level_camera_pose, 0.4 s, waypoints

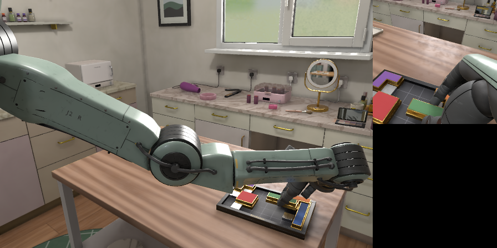R 259 467 676, -44 86 23, 50 3 86, 7, tips 20 38 148, 21 74 150, 8 54 76, -13 51 67. Base. Camera 520, -1 33 94, 100 3 0
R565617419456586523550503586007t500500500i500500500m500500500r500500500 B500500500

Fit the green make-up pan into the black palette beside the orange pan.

R565620419456588520551506586000t502514496i502487496r500499501
